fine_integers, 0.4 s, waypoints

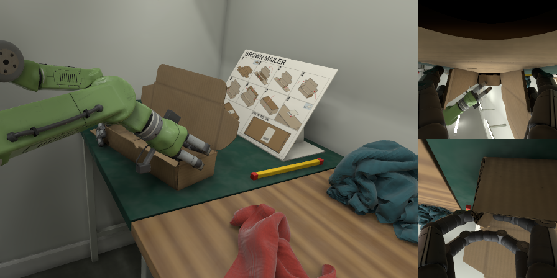R 508 -167 62, 79 -9 -61, -1 99 -16, 15, tips 19 -15 129, 18 16 128, -18 0 128, -18 -13 129. L 484 121 26, 2 -90 -45, 100 2 0, 126, tips 18 79 144, 18 -78 144, -18 -79 144, -18 79 144. Base. Camera 77 -632 371, 65 66 -38, 73 -67 9
50817,-16713,6168,-1000,22336,-1723,1462,1854,-1487,12944,1842,1576,12808,-1842,-41,12805,-1842,-1258,12881,48430,12099,2621,15225,15548,-9468,12610,1832,7902,14382,1842,-7841,14430,-1842,-7850,14417,-1842,7887,14412,0,0,0

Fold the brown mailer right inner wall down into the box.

50733,-16621,4777,-1580,22448,-3169,341,1872,-1264,12856,1842,1676,13008,-1842,-153,12796,-1842,-1139,12857,48456,12061,2562,15177,15499,-9505,12610,1832,7892,14387,1842,-7874,14449,-1842,-7756,14466,-1842,7726,14492,4,9,-1
